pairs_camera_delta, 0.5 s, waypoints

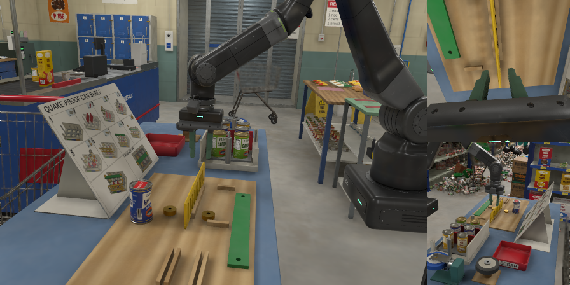R -35 29 919, -4 96 29, -99 -7 11, 32. Base. Camera 419, 4 -96 -29

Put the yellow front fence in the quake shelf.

position x=-2 y=+49 z=+0 | base forward=+0 left=+0 turn_left=+0.0
